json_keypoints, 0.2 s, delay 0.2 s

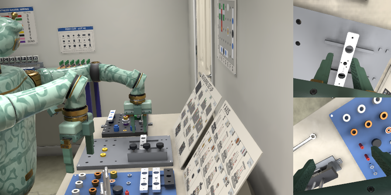R 448 -239 167, 0 0 -100, 17 99 0, 110. L 528 268 62, -1 0 -100, 99 12 -1, 35. Base. Camera 785 -1147 599, -15 95 -27, 99 14 -6
{"right": {"points": [448.2, -238.7, 287.3, 436.4, -302.6, 167.3, 458.8, -174.5, 167.3]}, "left": {"points": [529.4, 267.0, 182.4, 555.8, 270.8, 62.2, 500.9, 264.3, 62.6]}, "base": [0.0, 0.0, 0.000]}

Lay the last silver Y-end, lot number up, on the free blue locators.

{"right": {"points": [448.0, -238.8, 287.3, 436.2, -302.5, 167.2, 458.6, -174.5, 167.4]}, "left": {"points": [545.1, 243.4, 164.4, 572.5, 246.8, 44.4, 517.5, 240.3, 44.5]}}
